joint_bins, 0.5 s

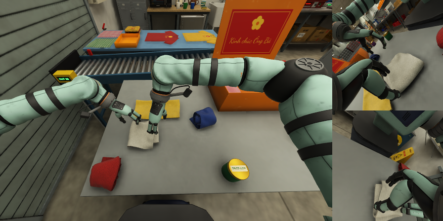R joints 109 35 -83 89 150 -90 -51, 450 25 103, 18 -10 -98, -84 51 -20, 55, tips 13 6 104, 17 73 105, 3 73 105. L joints 74 71 -61 103 141 -69 -42, 489 158 63, -1 -11 -99, 13 99 -11, 50, tips 13 -8 105, 17 -70 105, 4 -71 105. Torso joints 149. Base. Head 0 36. Camera 213 1 474, 64 0 -77, 0 -100 0

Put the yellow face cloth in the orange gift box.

123 130 127 97 138 144 141 174 128 128 128 128 128 128 128 128 128 121 138 134 143 127 143 130 159 128 128 128 128 128 128 128 128 128 128 128 128 128 128 128
